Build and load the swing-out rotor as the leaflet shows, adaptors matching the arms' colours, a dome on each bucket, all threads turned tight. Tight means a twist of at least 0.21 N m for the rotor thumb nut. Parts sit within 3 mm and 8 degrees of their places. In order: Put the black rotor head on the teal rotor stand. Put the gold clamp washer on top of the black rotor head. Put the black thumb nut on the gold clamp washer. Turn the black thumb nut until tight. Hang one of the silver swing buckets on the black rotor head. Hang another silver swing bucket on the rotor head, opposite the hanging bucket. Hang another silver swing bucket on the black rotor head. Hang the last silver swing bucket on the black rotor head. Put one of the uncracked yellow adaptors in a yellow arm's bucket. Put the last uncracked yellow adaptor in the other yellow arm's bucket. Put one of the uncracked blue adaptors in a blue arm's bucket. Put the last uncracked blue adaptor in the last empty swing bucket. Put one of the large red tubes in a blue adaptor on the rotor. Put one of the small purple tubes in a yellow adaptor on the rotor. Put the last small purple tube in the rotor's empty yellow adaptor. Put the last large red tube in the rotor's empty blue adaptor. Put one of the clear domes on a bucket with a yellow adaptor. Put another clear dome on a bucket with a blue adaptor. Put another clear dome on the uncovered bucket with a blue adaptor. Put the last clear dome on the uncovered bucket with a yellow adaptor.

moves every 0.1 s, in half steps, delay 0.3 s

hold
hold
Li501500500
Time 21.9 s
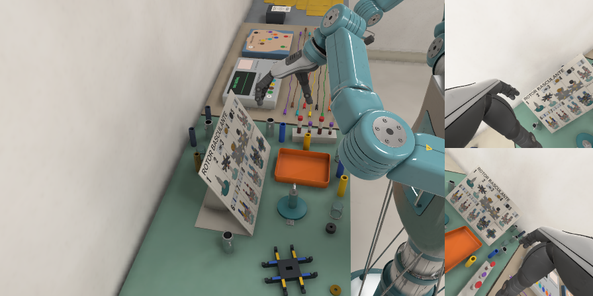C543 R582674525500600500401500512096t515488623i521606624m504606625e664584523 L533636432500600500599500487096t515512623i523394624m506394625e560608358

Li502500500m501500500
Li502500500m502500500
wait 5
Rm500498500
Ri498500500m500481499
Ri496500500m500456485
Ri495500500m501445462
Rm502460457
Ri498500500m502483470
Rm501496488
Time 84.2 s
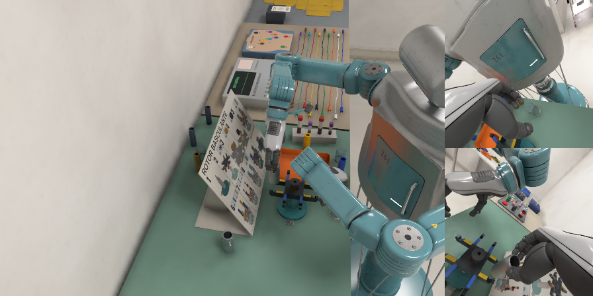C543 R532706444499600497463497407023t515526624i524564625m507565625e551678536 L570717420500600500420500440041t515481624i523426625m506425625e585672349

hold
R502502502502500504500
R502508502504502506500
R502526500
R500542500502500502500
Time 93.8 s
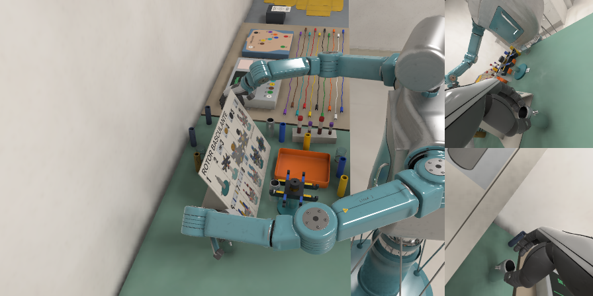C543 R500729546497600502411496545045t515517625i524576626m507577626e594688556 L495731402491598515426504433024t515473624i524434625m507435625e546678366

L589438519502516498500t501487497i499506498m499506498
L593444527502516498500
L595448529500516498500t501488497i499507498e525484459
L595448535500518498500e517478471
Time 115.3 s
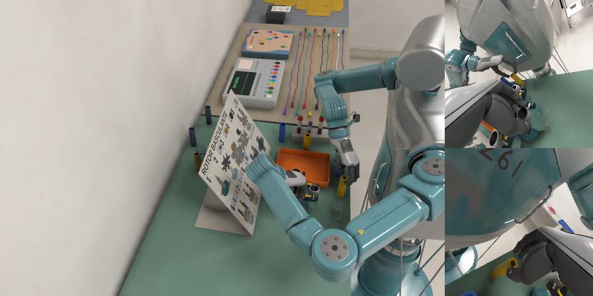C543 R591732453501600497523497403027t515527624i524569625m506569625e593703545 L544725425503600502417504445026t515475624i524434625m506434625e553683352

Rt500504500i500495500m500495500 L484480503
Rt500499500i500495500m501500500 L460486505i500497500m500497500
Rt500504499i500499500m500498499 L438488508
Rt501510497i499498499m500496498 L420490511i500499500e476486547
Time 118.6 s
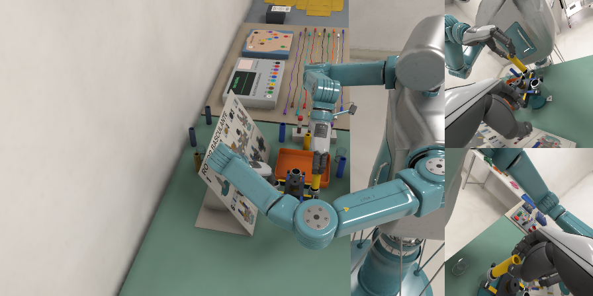C543 R562702437497600493472493404016t516532624i524563625m506563626e577683530 L519717428503600502417504445037t515479624i524427625m506427625e545678369

R500522500
hold
hold
R500500500
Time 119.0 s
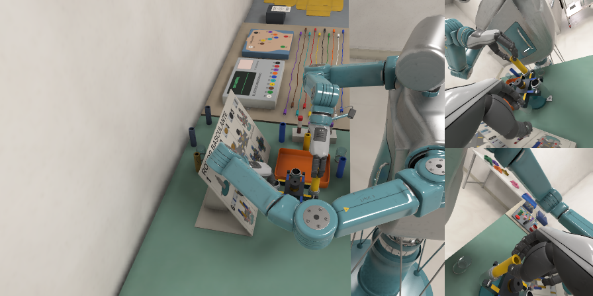C543 R562706437497600493472493404016t516532624i524563625m506562626e578686530 L519717428503600502417504445037t515479624i524427625m506427625e545678369

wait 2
R500518500
R500536500
R500550500
R500552500
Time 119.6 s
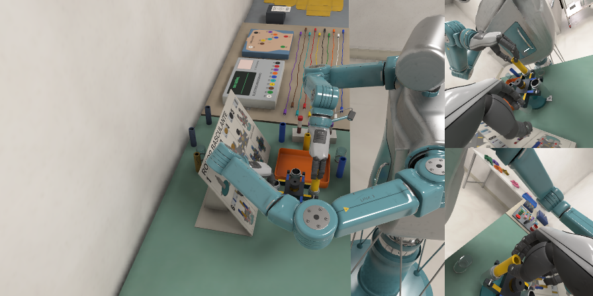C543 R562708437497600493472493404016t516532624i524563625m506562626e578687531 L519717428503600502417504445037t515479624i524427625m506427625e545678369

R500548500
R500540500
R500526500
R500516500t500509498i499496499m500495498
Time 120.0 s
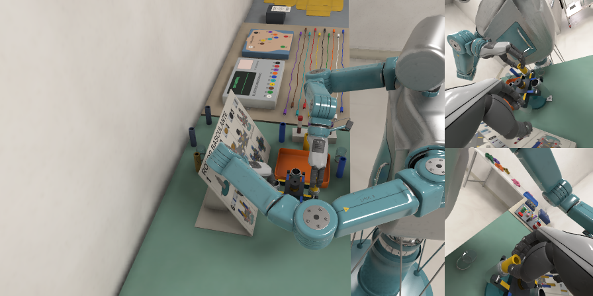C543 R562719437497600493472493404016t516532624i524563625m506562626e580693532 L519717428503600502417504445037t515479624i524427625m506427625e545678369

R500508500t500503499i500499499m500498499
R500502500500498500500t500499500i500501500m500501500
Rt500499500i500501500m500502500
R500496500t500499500i500502500m500502500
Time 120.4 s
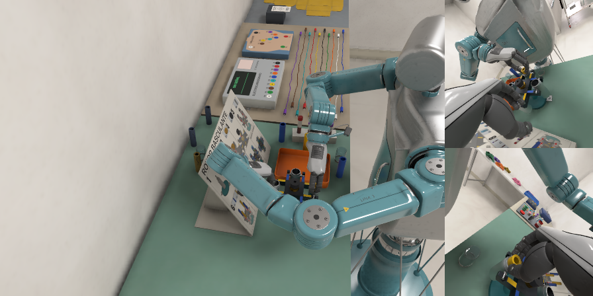C543 R562723437497600493472493404017t515531624i524563625m507562625e581696532 L519717428503600502417504445037t515479624i524427625m506427625e545678369

R500478500t500498500i500503500m500503500
R500460504t500495500i500505500m500506500
R493448518m500505500
R483446537502500500500
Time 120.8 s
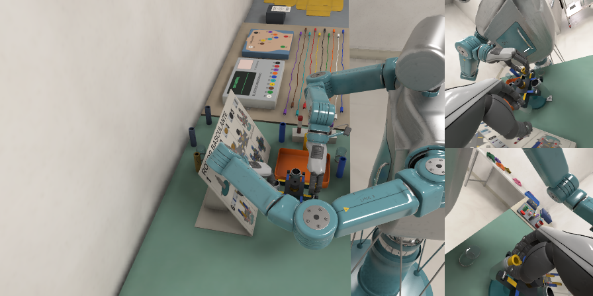C543 R562721437497600493472493404021t515529624i524565625m507565625e581695532 L519717428503600502417504445037t515479624i524427625m506427625e545678369

R470444559
R459446576504500498500
R449450584m500499500
R443452582
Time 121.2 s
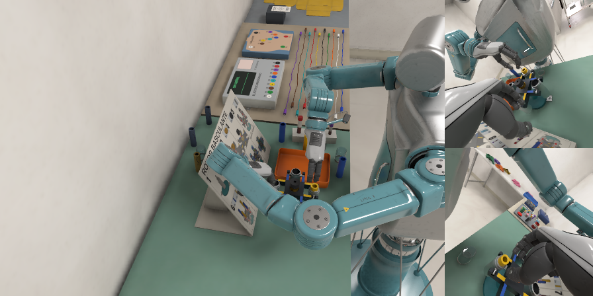C543 R559710444497600494472493404030t515525624i524569625m507570626e581688536 L519717428503600502417504445037t515479624i524427625m506427625e545678369

R439454580502500498500
R437456580504500498500 L502500504
R435456578 L511502522500490500500
R433456576504500500500 L522502545500480500500
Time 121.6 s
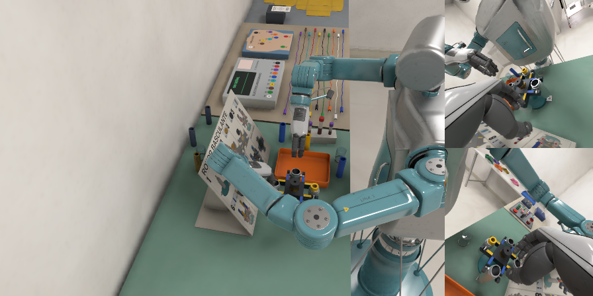C543 R548700461498600496472495404030t515524624i524569625m507569625e583682545 L519717428503600502417504445037t515479624i524427625m506427625e545678369

R433454574 L540502567500472500500
R433454572 L557502582500468500500e502506498
R433452572504502500500 L567502590502468500500e500506502
R437454572 L569504592502468500500e498506512
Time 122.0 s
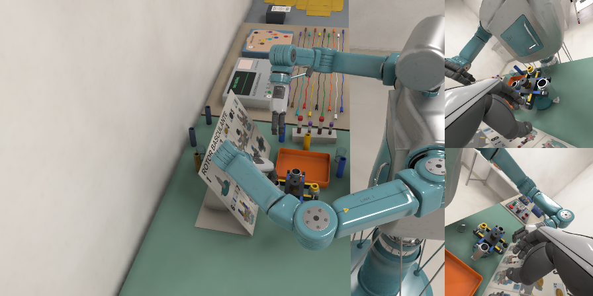C543 R534690477499600497473497404030t515524624i524569625m507569625e583676546 L523718437502600502424503435037t515479624i524427625m506427625e545679369

R450464560504500500500 L569508594502466498500e495508524
R468476547 L567512594502466498500e493506532
R483488527 L565514596502468500500
L563516596502468500500
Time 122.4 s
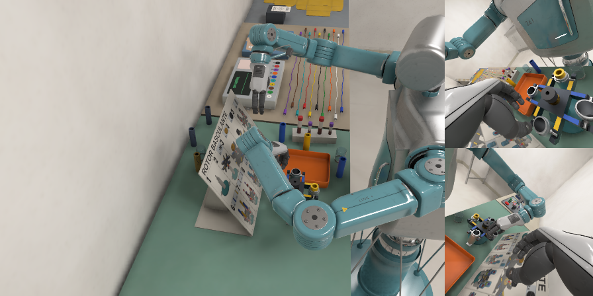C543 R521681492500600499472499404030t515524624i524569625m507569625e581667543 L537719455502600502441503419037t515479624i524427625m506427625e545680371

L562518598502466500500
L560520598502466500500
L558522598500464500500
L558522598500464500500
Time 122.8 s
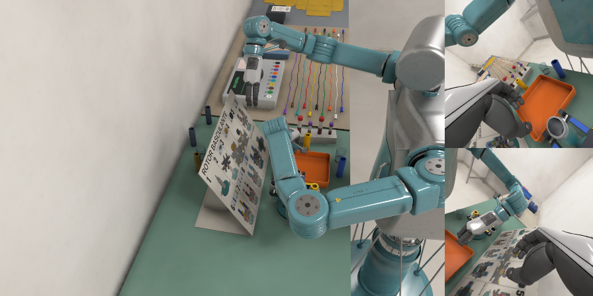C543 R519680495500600500472500404030t515524624i524569625m507569625e581665542 L550722475501600503462503408037t515479624i524427625m506427625e543681382

L558520598502464502500e507496592
L555516596502464502500
L547508580502466502500
L536500559502472500500
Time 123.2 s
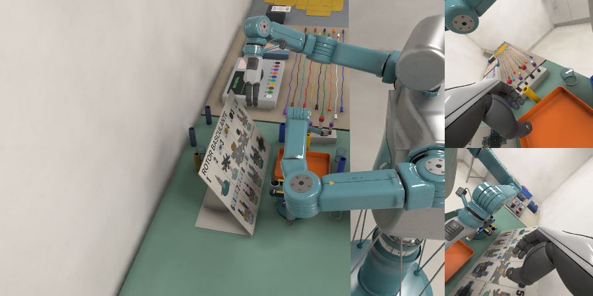C543 R519680495500600500472500404030t515524624i524569625m507569625e581665542 L562726495501600503486503401037t515479624i524427625m506427625e543681400

L521498531502484500500
hold
hold
hold
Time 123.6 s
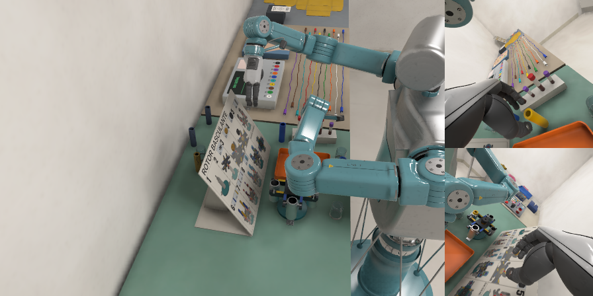C543 R519680495500600500472500404030t515524624i524569625m507569625e581665542 L570727508500600504505504400037t515479624i524427625m506427625e547682413

hold
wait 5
L498514500t501499500m500501500
L498526500t501495499i500502499m500503499
L500530500t500495500i500505500m500505500
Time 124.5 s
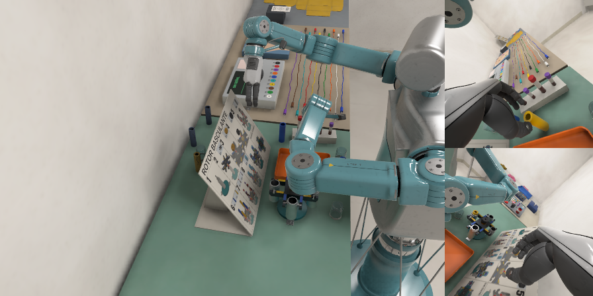C543 R519680495500600500472500404030t515524624i524569625m507569625e581665542 L570727508500600504505504400037t515479624i524427625m506427625e547682413

L500524500i500504500
L500514500t500498501i500503501m500504501
R502502502500502500500t500497500i500503500m500503500 L500506500t500497500i500504500m500505500
R506514514500508500500t500496500m500504500 Lt500496500i500505500m500505500
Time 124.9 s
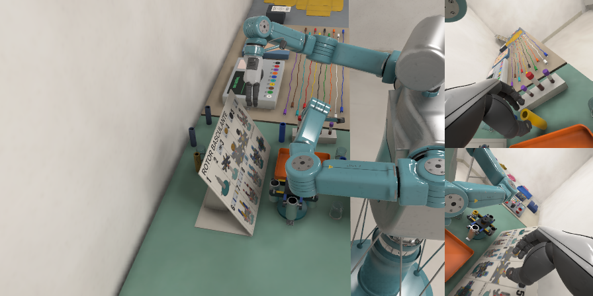C543 R519680495500600500472500404030t515524624i524569625m507569625e581665542 L570732508500600504505504400029t515475624i524430625m506431625e547685413

R515528527500514500500t500497500i500503500 Lt500496500i500505500m500506500
R524548543498518500500e538536559 Lt500496500i500505500m500505500
R534564551498522500500 Lt500501500i500505500m500506500
R540576555498524500500 Lt500499500i500501500m500502499
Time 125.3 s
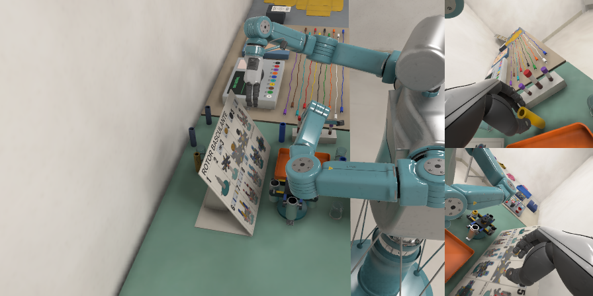C543 R520682497500600500469500405035t515522624i524572625m507572625e583667546 L570733508500600504505504400021t515472624i524436625m506437625e547686413

R544580552498522500500 L500500500t501493498i499502499m500502498
R546582550498522500500 Lt501486497i499503499m500503498
R548582546498522500500 L500496500t501485495i499505498m500506497
R552582542498524500500 L500476500t501487496
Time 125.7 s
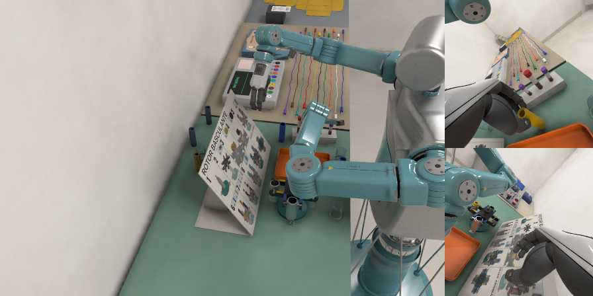C543 R527695507499600499454499411037t515521624i524573625m507573626e596678560 L570733508500600504505504400018t515473625i524439626m506440626e547686413

R553582540498524500500 L498452500t501487496i499507498m500507497
R553578538500522500500 L488428490
R551572538500522500500e583508533 L479412477
R543556532498520500500 L468412455500500498500
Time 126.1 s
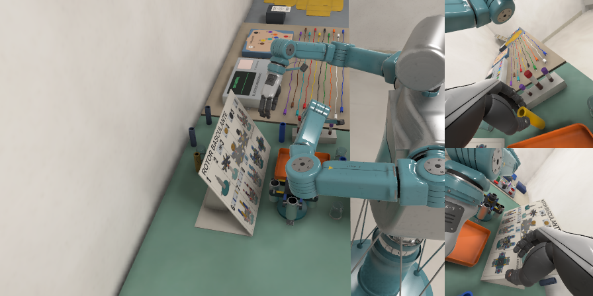C543 R537712517498600498440497420037t515521624i524573625m507573626e613687571 L570730508500600504505504400016t515470624i524438625m506439625e547683413

R533536525498516500500 L460422437e480456435
R518518513 L453440422502500498500e481468415
R506506506 L449452412502500498500
L447464406500500496500
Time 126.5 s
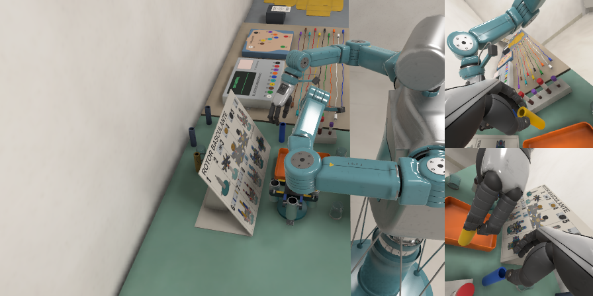C543 R547726524497600497429496430037t515521624i524573625m507573626e628688576 L565713502501600504505504400016t515470624i524438625m507439625e543674404

L447472406
L449482404500500498500
L448486402500500498500
L444492402500500498500
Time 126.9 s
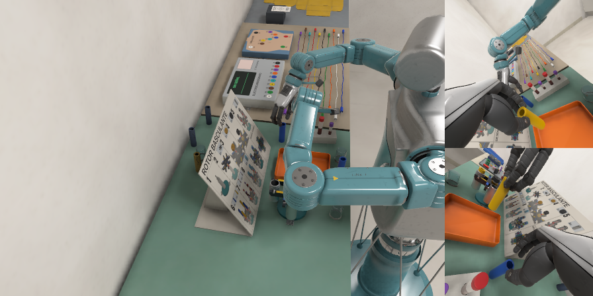C543 R549727525497600497427496432037t515521624i524573625m507573626e629688577 L554703483502600506505506400016t515470624i524438625m507439625e542671384

L444494402500500498500e527502409
L445500404e531502415
L445500410500500498500e530504431
L455504426e526506445
